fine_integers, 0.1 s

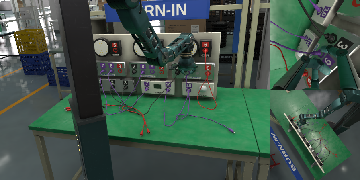R 538 270 188, 37 47 -80, 51 62 60, 40, tips 0 30 106, 24 14 152, -24 14 151. Base. Camera -232 -895 676, 32 87 -39, 93 -37 -7
53810,26984,18761,9350,26429,8796,3974,0,2991,10592,2376,1372,15180,-2353,1358,15117,0,0,0

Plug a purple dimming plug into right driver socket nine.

53817,26999,18734,9350,26432,8791,3741,0,2984,10598,2262,1314,15182,-2210,1233,15250,-6,0,-4
